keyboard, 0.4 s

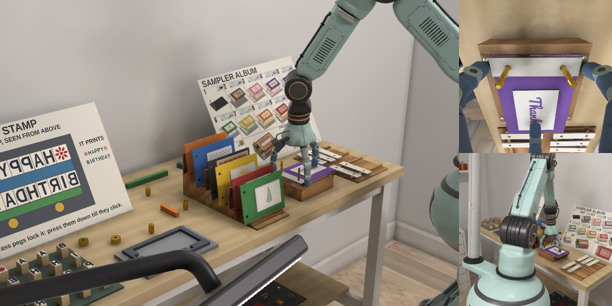R 198 764 1755, 6 100 7, -23 -6 97, 123, tips 0 -72 146, 61 37 146, -56 32 147. Base. Camera 821, 0 38 93, 100 -1 0

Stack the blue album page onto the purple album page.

> z9 index 0 -1 0 middle -4 3 -1
